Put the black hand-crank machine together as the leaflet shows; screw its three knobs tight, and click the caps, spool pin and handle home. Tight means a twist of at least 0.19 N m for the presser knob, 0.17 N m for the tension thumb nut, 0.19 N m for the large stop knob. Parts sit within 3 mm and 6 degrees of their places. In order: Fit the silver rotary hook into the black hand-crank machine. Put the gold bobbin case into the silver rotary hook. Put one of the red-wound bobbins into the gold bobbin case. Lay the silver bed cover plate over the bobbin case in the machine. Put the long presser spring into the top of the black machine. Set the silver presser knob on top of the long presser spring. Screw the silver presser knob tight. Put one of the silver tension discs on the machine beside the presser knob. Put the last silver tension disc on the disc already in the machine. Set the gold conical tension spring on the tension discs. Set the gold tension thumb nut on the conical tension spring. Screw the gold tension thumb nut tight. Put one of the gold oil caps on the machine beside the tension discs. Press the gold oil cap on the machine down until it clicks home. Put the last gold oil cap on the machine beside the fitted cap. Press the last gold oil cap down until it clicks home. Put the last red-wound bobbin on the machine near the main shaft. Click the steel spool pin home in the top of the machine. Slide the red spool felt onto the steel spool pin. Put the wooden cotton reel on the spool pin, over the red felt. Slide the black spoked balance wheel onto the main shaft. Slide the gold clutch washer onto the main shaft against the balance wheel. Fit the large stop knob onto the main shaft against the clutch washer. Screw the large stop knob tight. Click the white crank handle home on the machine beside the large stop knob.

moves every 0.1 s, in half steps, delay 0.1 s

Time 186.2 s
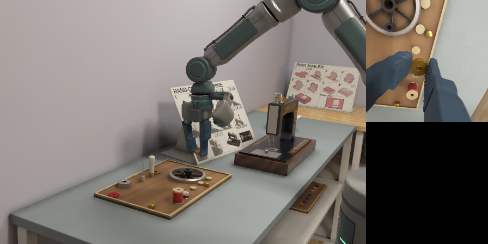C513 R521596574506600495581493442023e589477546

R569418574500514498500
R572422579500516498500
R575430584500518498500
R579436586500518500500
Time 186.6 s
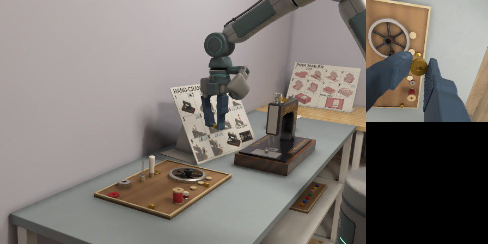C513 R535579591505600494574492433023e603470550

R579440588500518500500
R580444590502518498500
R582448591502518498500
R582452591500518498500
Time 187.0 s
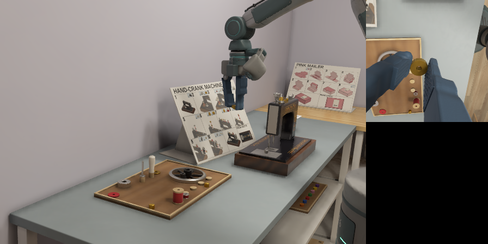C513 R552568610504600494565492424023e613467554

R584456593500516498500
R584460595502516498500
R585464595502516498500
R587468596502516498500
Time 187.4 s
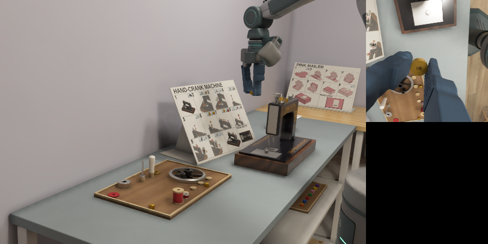C513 R569560630504600493555492417023e620467561

R587476598502514498500
R585480595502512498500
R579490586500508498500
R569500574500506500500
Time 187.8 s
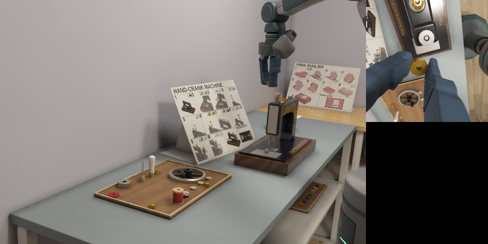C513 R587556650503600492547492412023e624471571

R553514558502504500500
R538524539
R521528520502500498500
R509526508
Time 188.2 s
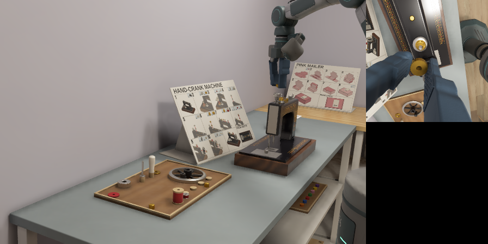C513 R595561660503600492546492411023e626475578

R502516500
hold
hold
hold
hold
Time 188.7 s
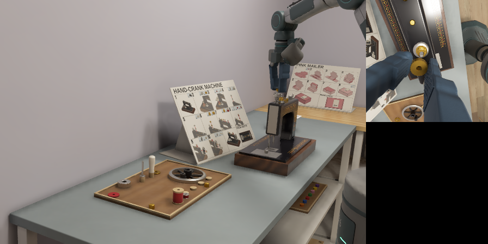C513 R595563660504600493546492411023e626475579

hold
R503496496
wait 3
R504498499
R508498499
R512498502
R514496502498500500500
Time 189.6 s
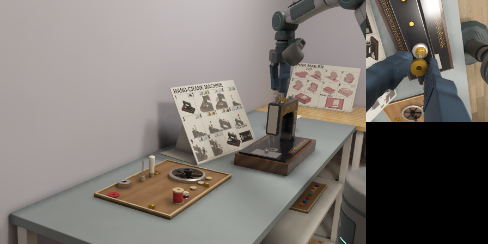C513 R596563660504600493546492411023e626475579

R512498502
R510502502
R506506499
R504506499
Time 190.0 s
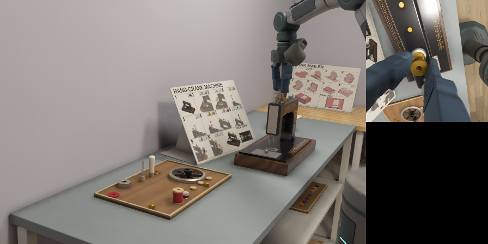C513 R598564661504600492546491412023e627476580

R502506498
R503506496
R503506496
R501506496
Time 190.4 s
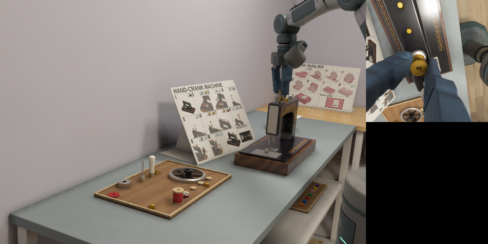C513 R598566661504600492546491412023e627476580

R500504498
hold
hold
R501496496502524500500
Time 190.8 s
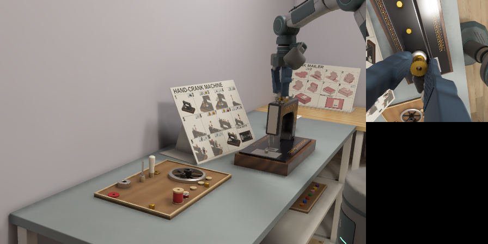C513 R598567661504600492546491412023e627476581

R499496496502550500500
R495496495500582500500
R492496497500606500500
R492496499500616500500
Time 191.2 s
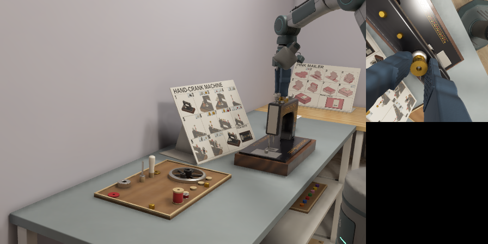C513 R597567661499600491493491401023e627476580

R492496501500618500500
R493496503500620498500
R495496503500616498500
R497496504500588500500
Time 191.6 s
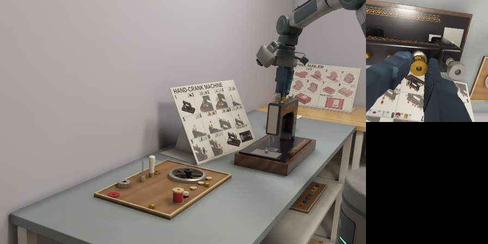C513 R594567662494600495421492439023e628475579

R502496500500558500500
R502496500500542500500
R502496498500540500500
R502496498500540500500
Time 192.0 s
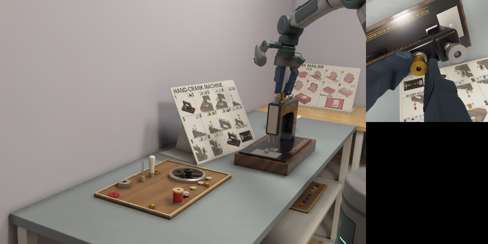C513 R594567663492600497404491472023e629474579

R504496501500544500500
R504496503500572500500
R505496505500596500500
R506496503500584498500
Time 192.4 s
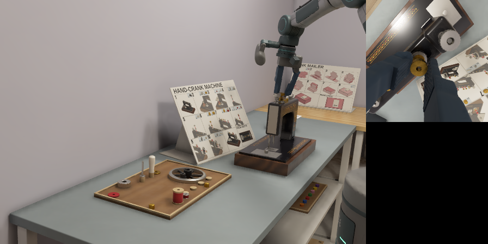C513 R594567665491600502403491521023e629474577

R506496499500558498500
R506496499500544500500
R507496497500540500500
R507496497500538500500
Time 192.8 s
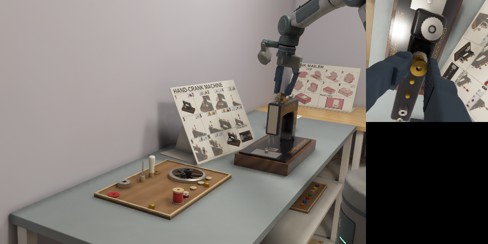C513 R594567666492600505417491555023e629473577

R507496497500544500500
R508496499498572500500
R512498500498600498500
R514498498500616498500
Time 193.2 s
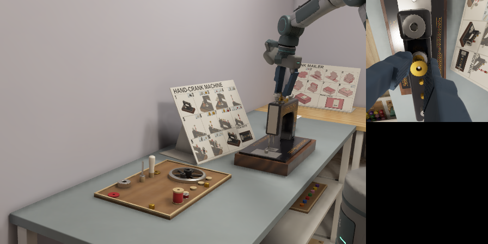C513 R595567667496600507454491588023e628473576

R515498496500620498500
R515498494498620500500
R513498492498618500500
R514498488498618498500
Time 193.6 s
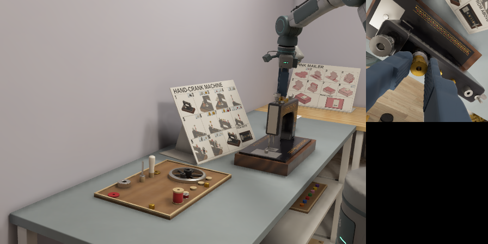C513 R598567667502600508537491592023e628473576

R512498488498612498500
R508496489498572498500
R503496492500528500500
R501496494500504500500
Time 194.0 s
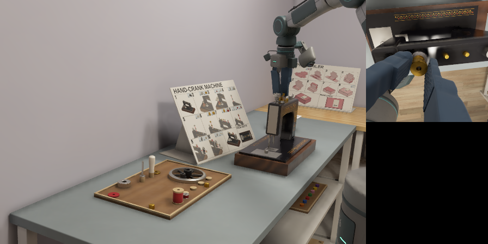C513 R599567666507600506579491560023e627474577

hold
R503496496500500500500
hold
hold
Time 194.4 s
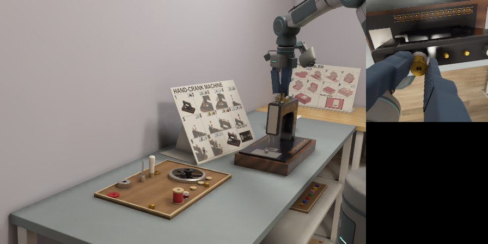C513 R599567666507600506580491559023e627474577

hold
R502496498500500500500
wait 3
R502496498500500500511
R503498496500498500500
R501498494
R499498494498498500500
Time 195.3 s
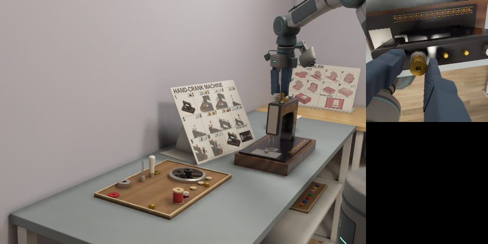C513 R599567666507600506580491560034e627474577

R501498494
R501498496500484500500
R502498500500462500500
R500500502498430502500
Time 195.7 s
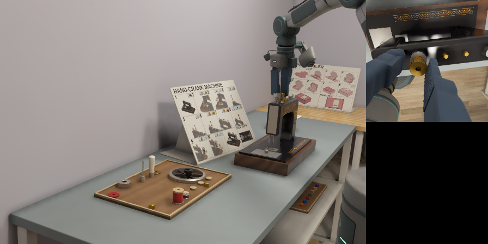C513 R599567667506600506575491565033e627474578

R496502501495400503500
R489502502493384503500
R486504502493378503500
R484502497491378503500
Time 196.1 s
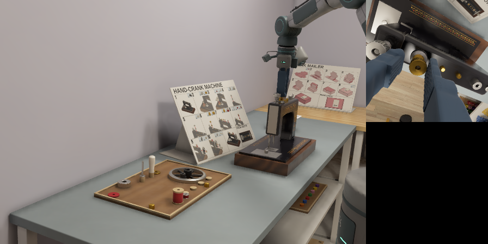C513 R597567668501600504513495599034e627475579

R487502494492378501500
R488500490496380499500
R490498488500380500500
R493496483500380502500
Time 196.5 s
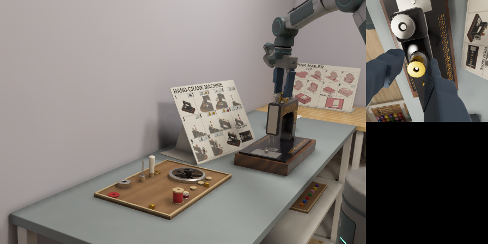C513 R594568667500600500432500573034e626477581

R497498483500380502500
R499498484500380502500
R501496482500380502500
R505496483500378502500
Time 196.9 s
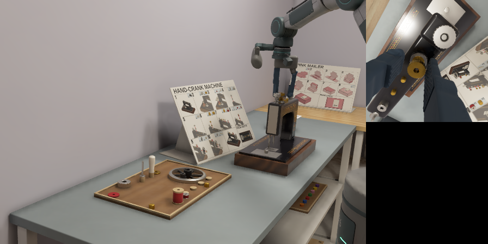C513 R593568664500600500400500495034e626475579

R509496483500378500500
R513498484500380500500
R512498486500380502500
R516498490500380502500
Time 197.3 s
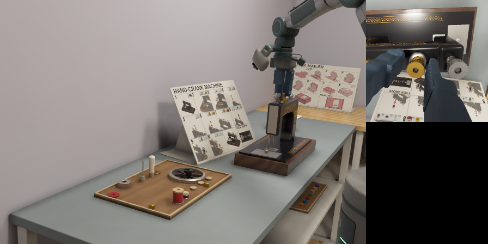C513 R595568661500600500441500420034e627473576

R517496495500380502500
R518496499500380500500
R518496501500380500500
R516498503500380500500
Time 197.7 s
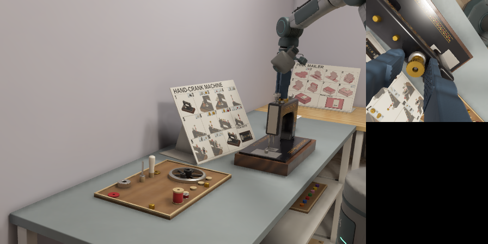C513 R598568660500600500524500403034e628473576

R513498506500380500500
R513498508502378500500
R510496512502380502500
R504496511500396502500
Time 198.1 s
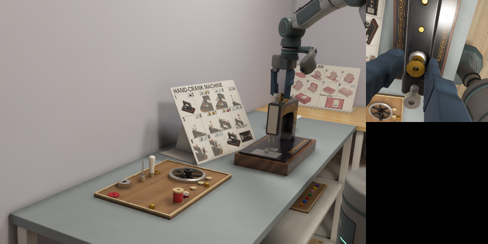C513 R600569662500600500590500457034e629473577

R499498508500420500484
R495500503500450498500
R498496500
hold
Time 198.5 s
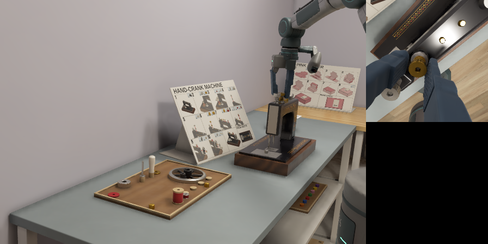C513 R600569664501600500600500506023e628475579

hold
R503496496502516502500
R501496494502538502500
R502496490500566500500
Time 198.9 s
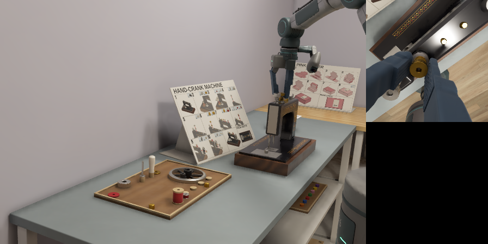C513 R600569664500600500600500498023e629474578

R500496488498594500500
R498496488500612500500
R496496487500616500500
R494496489498616500500
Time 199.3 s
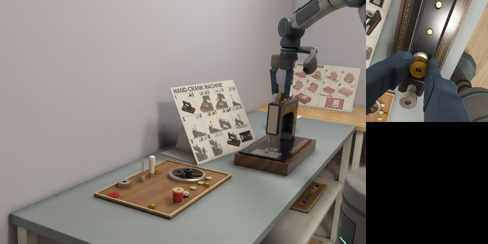C513 R599569662500600501576500434023e629473576

R493496491498616500500
R493496493500616500500
R493496495500616500500
R492496497498618500500
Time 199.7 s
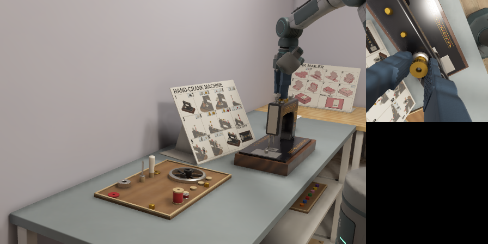C513 R597569661500600501501501400023e628473576

R492496499500618500500
R494496501500616500500
R495496503500616500500
R498496502500598500500
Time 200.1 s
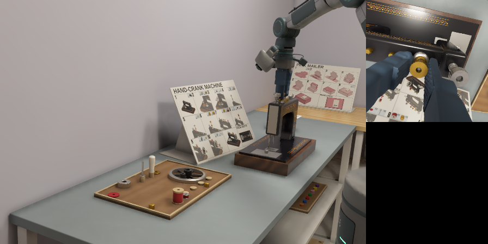C513 R594569662500600500426500433023e626474578

R500496500500568500500
R502496498500546500500
R502496498500540500500
R502496498500538500500
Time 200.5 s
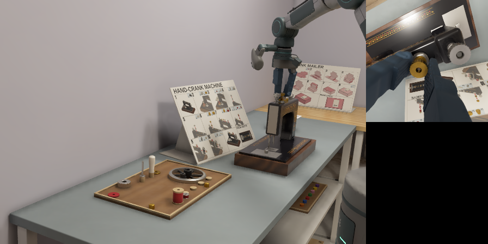C513 R594569663500600500403500475023e626475578

R502496498500538500500
R502496500500558500500
R504496503500588500500
R505496505500610500500
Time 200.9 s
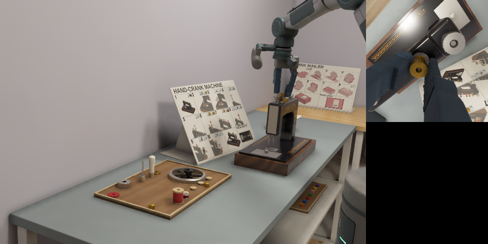C513 R594569665500600500401500512023e626476579

R507496505500616500500
R508496501500598500500
R506496499500566500500
R505496497498546500500
